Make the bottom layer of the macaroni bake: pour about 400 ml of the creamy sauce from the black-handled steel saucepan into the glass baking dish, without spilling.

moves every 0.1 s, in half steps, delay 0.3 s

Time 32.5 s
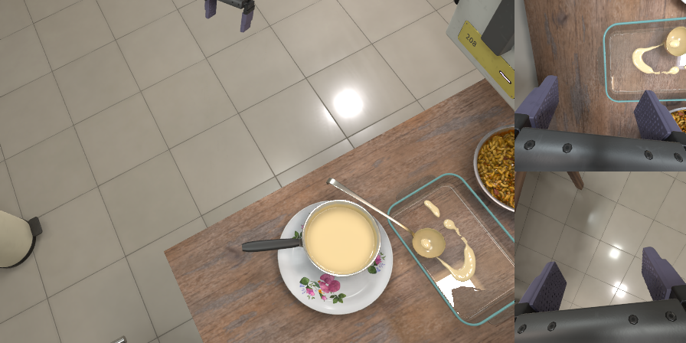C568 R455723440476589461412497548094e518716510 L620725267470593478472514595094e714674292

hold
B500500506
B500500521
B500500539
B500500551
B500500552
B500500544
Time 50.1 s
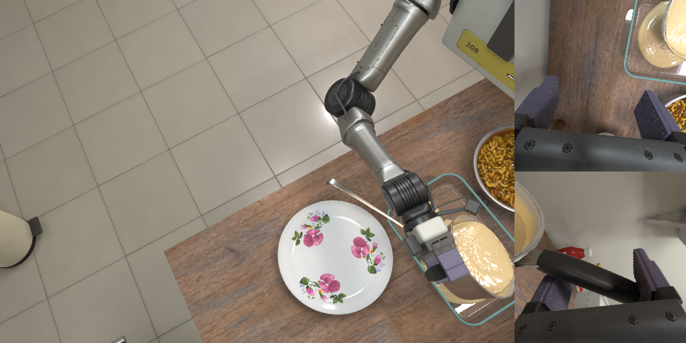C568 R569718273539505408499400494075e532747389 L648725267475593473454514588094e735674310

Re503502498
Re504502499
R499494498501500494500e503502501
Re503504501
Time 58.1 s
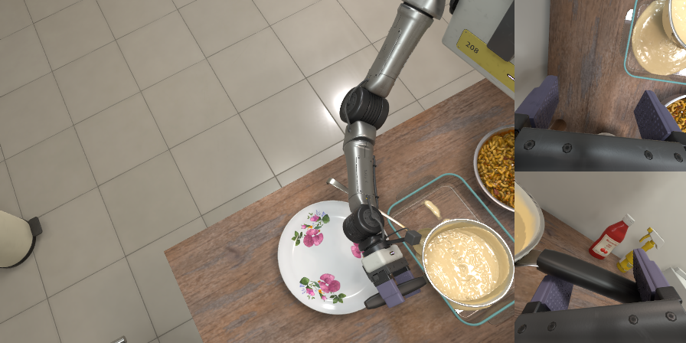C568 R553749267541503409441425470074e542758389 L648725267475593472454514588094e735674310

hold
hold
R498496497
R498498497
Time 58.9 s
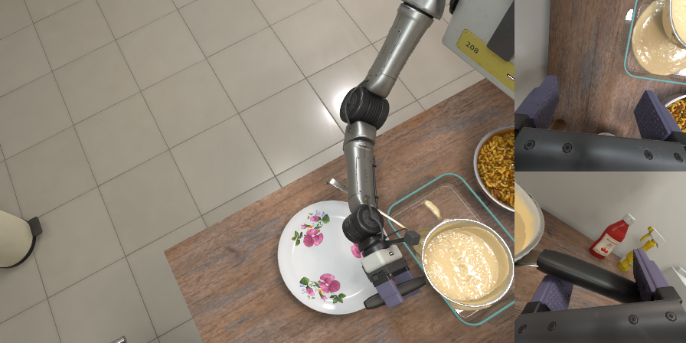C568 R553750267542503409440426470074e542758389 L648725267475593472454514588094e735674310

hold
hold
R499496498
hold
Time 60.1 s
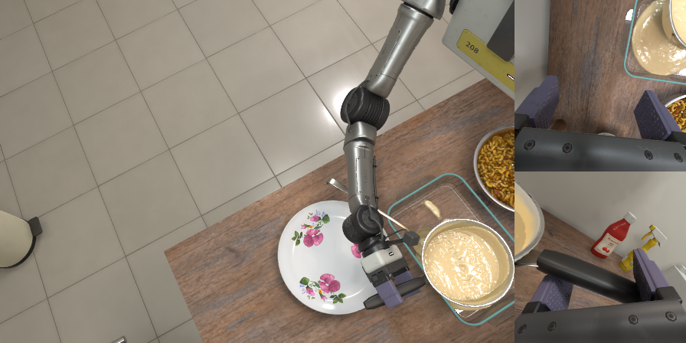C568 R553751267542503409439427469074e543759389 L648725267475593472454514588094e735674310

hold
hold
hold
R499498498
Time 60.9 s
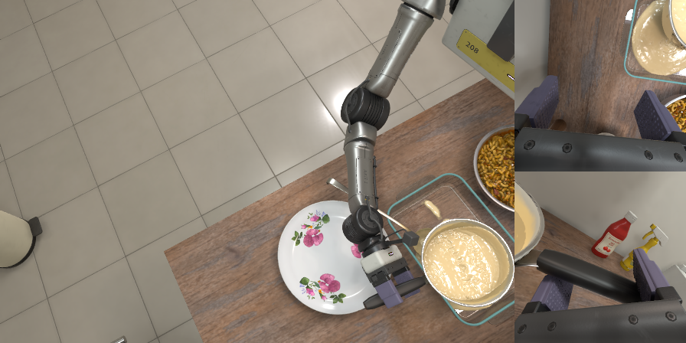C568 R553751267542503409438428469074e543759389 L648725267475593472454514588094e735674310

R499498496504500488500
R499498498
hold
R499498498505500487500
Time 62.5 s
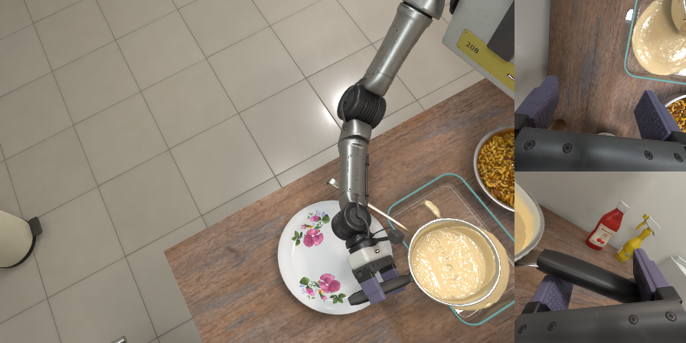C568 R543752269538503407436429471074e541759391 L648725267475593472454514588094e735674310

R408492517502512489500
R409494519503512491500
R409494519503512491500
R408492517502512489500
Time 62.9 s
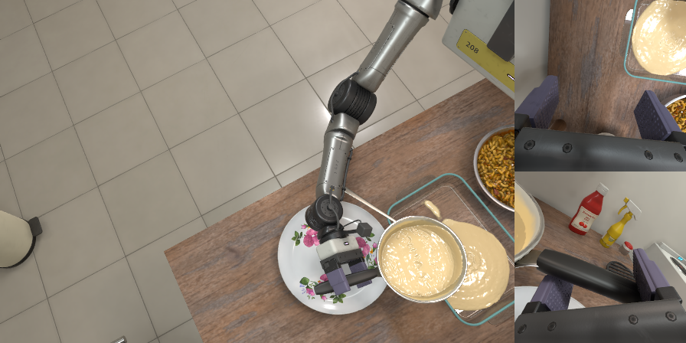C568 R526751273532504405435428475074e535757394 L648725267475593472454514588094e735674310

R408490517502512489500
R408494517504512488500
R411498522502512489500
R420506528502510489500
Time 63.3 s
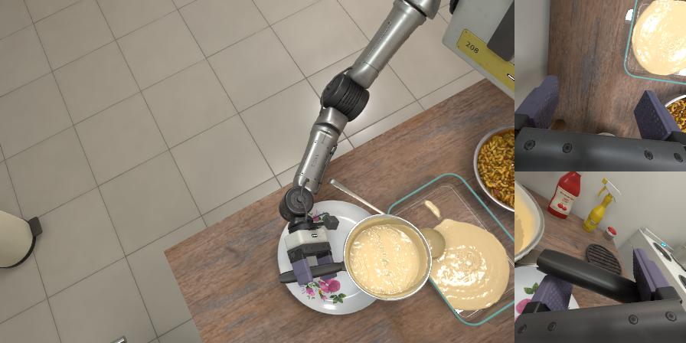C568 R504751278523504403434427481074e529753396 L648725267475593472454514588094e735674310

R435524540502508489500
R451540545501508487500
R465548541504506488500
R479546529
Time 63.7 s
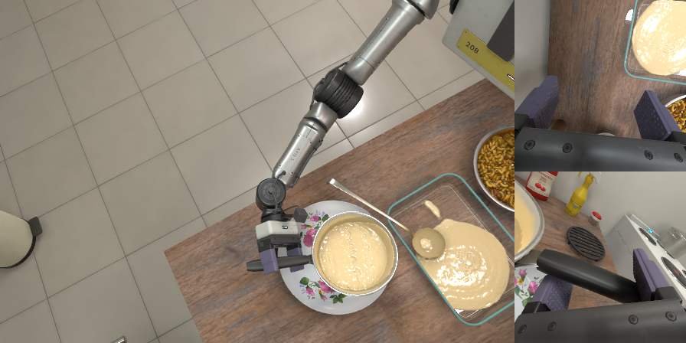C568 R486752284516504401434426486074e525748396 L648725267475593472454514588094e735674310

R487540513504502488500
R494534502505502487500
R498522497
R498516497504500488500
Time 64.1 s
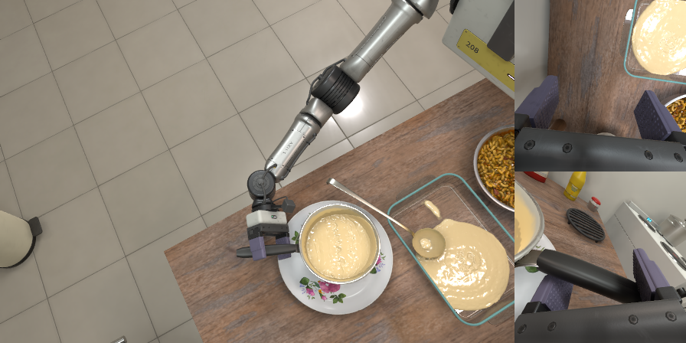C568 R479763292514506401434426487074e524752401 L648725267475593472454514588094e735674310

R496512498
R498512497
hold
R501500497
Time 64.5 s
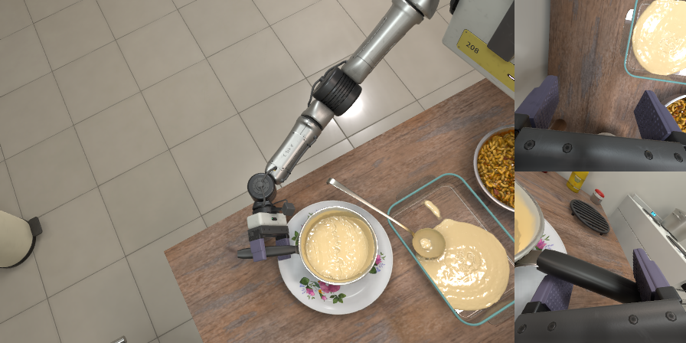C568 R479768292513508401434427486074e525752400 L648725267475593472454514588094e735674310

hold
hold
hold
hold
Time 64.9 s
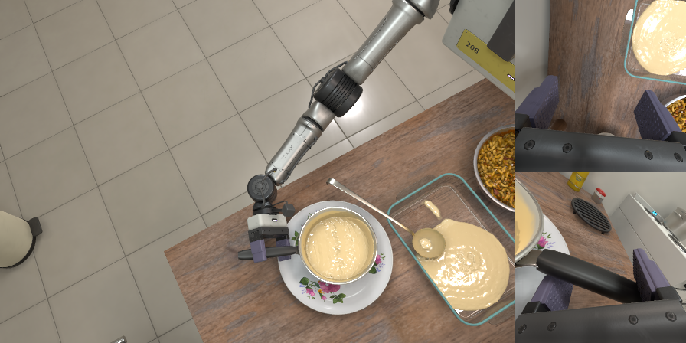C568 R479770292513508401433427485075e525751399 L648725267475593472454514588094e735674310

R496496498
R495496496
hold
hold
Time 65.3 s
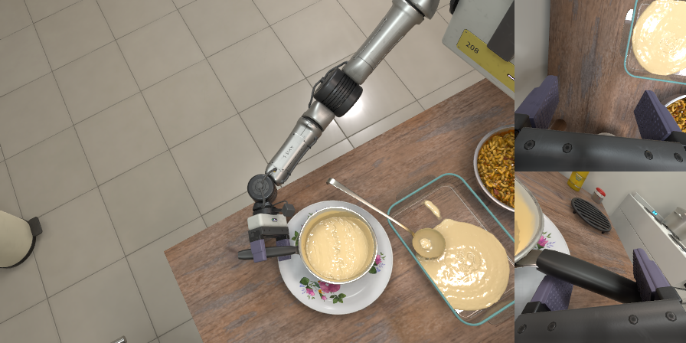C568 R479771292513508401433427485075e525752399 L648725267475593472454514588094e735674310

hold
hold
hold
R497500499498500501520
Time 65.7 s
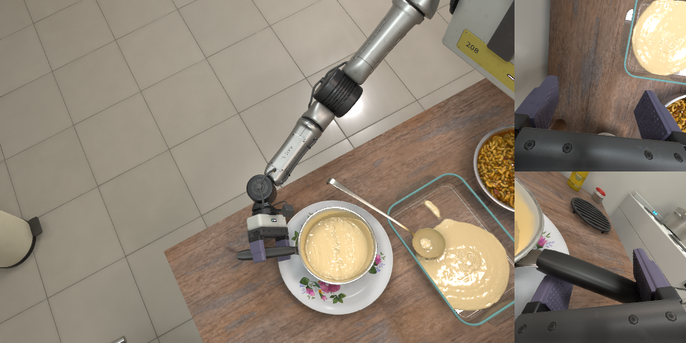C568 R479771292513508401433427485075e525751398 L648725267475593472454514588094e735674310

hold
hold
R499500498
hold
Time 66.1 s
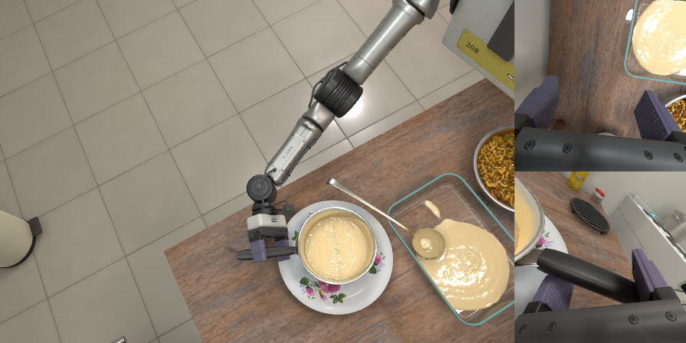C568 R479770292513507401436425486072e525751398 L648725267475593472454514588094e735674310

hold
hold
hold
hold
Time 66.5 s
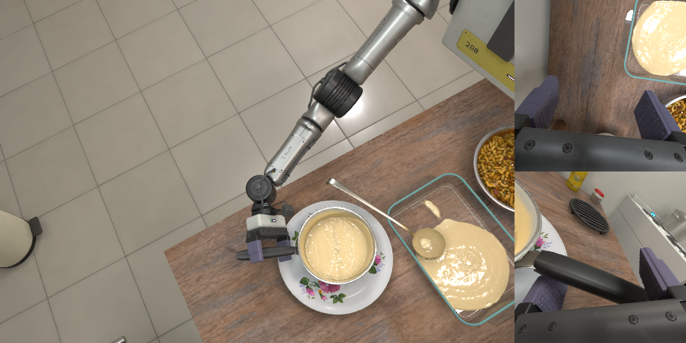C568 R478770292513507401434426486093e525750398 L648725267475593472454514588094e735674310

hold
hold
hold
R501500502
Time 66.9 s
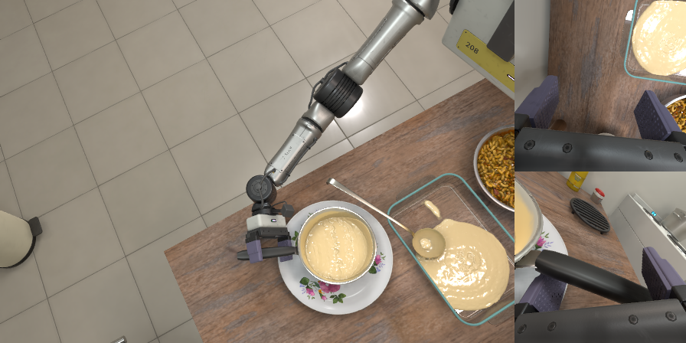C568 R479770292513507401434427486094e525750398 L648725267475593472454514588094e735674310

hold
hold
hold
R496498512500502500500
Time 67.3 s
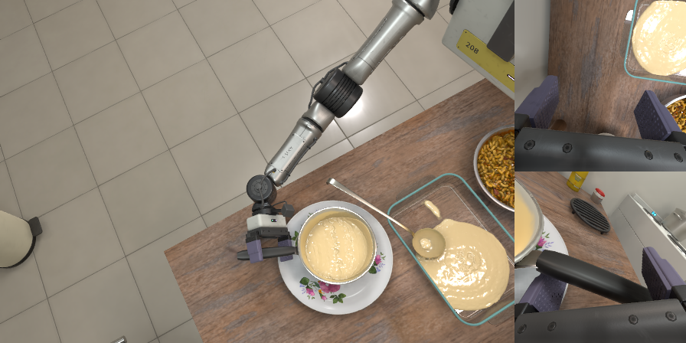C568 R479770292513507401434427486094e525751398 L648725267475593472454514588094e735674310

R497496524503502501500
R496496534
R496494537504502502500
R495492539504502502500
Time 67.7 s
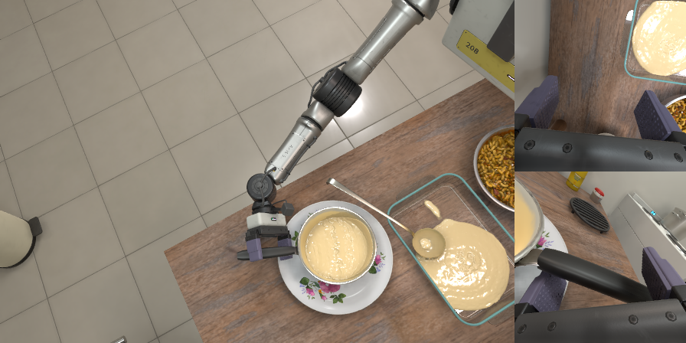C568 R478770294512508401433427486094e525752400 L648725267475593472454514588094e735674310

R496490547506502501500
R496482558511504498500
R496470566514506493500
R500458560518504488500
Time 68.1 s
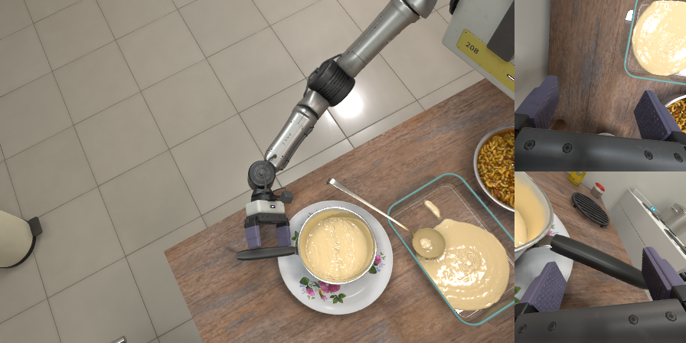C568 R478769301511511401434426485094e522759411 L648725267475593472454514588094e735674310

R504448553520504484500e456468571
R506444552523506480500
R508446550523506480500
R507448549521506481500
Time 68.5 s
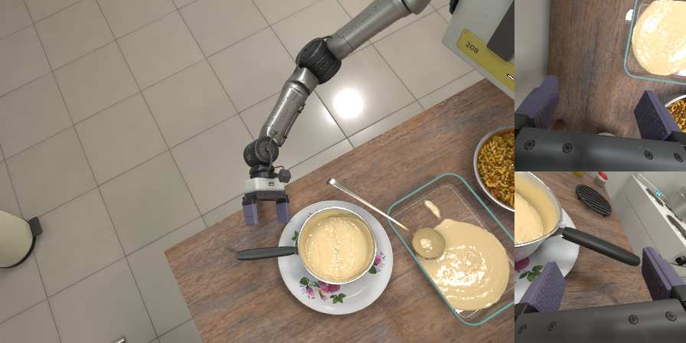C568 R477761315508522403429433479094e514759430 L648725267475593473454514588094e735674310

R505452543519506482500
R503466532514504485500
R503478522510502490500
R504488509
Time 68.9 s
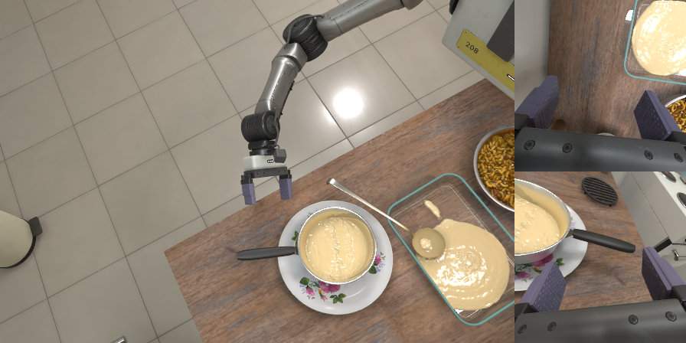C568 R479750326507537407419448473094e506749443 L648725267475593472454514588094e735674310

hold
R500500500
hold
hold
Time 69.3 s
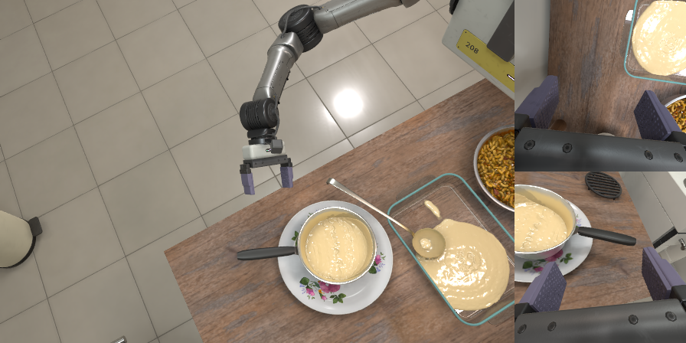C568 R479746330508543410416454471094e503744447 L648725267475593472454514588094e735674310

hold
hold
hold
hold
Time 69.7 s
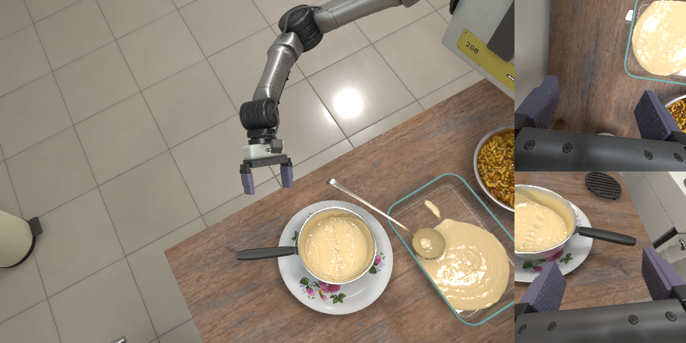C568 R479746330508542410416454471094e503744447 L648725267475593472454514588094e735674310

hold
hold
hold
hold
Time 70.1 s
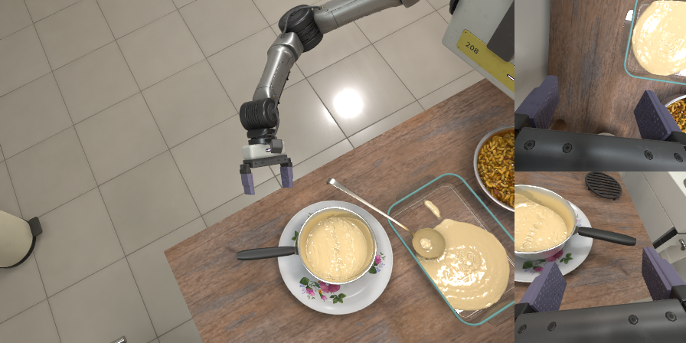C568 R479746330508542410416454471094e503744447 L648725267475593472454514588094e735674310

hold
hold
hold
hold
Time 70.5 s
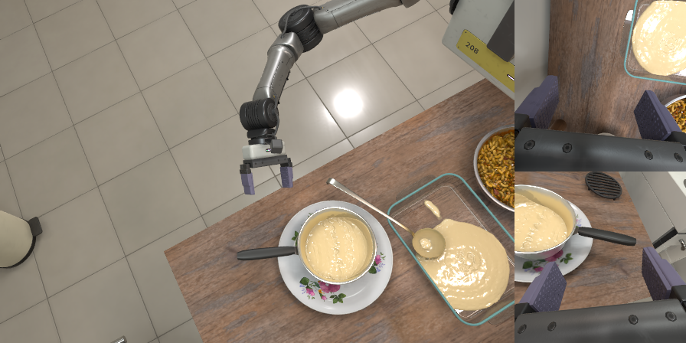C568 R479746330508542410416454471094e503744447 L648725267475593472454514588094e735674310

hold
hold
hold
hold
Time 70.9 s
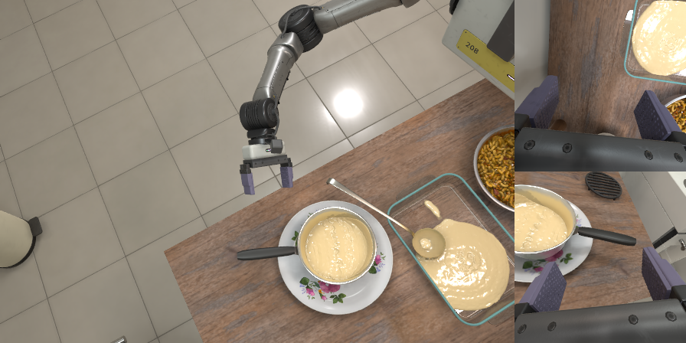C568 R479746330508542410416454471094e503744447 L648725267475593472454514588094e735674310

done
